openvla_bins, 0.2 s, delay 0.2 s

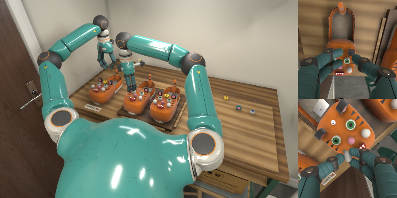R -95 -58 907, 3 79 62, 38 56 -73, 7, tips 0 -13 145, 12 11 146, -12 11 146. L -226 -182 1028, 2 78 62, 91 24 -33, 16, tips 0 17 146, 12 -16 147, -12 -16 146. Base. Camera 678, -3 -78 -62

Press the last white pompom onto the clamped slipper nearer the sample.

128 128 128 128 128 128 0 128 128 128 128 128 128 128 128 128 128 128 128 128 128 128 32 128 128 128 128 128 128 128 128 128 128 128 128
